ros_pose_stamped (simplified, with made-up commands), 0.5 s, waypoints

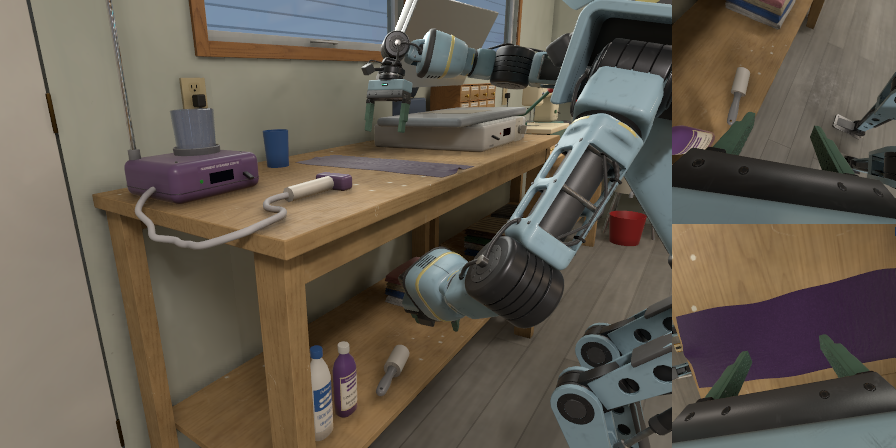R 664 -8 961, 1 24 -97, 100 0 1, 95. L 417 155 530, 14 -62 -77, -98 -20 -1, 78. Camera -20 1035 1064, 61 -74 -28, -78 -63 -4
right_pose: {position: {x: 0.6635, y: -0.0076, z: 0.9607}, orientation: {x: -0.702, y: -0.702, z: -0.090, w: 0.080}}
right_gripper: {position: 0.0948}
left_pose: {position: {x: 0.4168, y: 0.1547, z: 0.5302}, orientation: {x: 0.727, y: -0.599, z: 0.264, w: 0.207}}
left_gripper: {position: 0.0780}

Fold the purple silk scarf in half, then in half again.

right_pose: {position: {x: 0.6689, y: -0.0029, z: 0.9354}, orientation: {x: -0.700, y: -0.694, z: -0.124, w: 0.115}}
left_pose: {position: {x: 0.4165, y: 0.1548, z: 0.5301}, orientation: {x: 0.727, y: -0.598, z: 0.264, w: 0.211}}
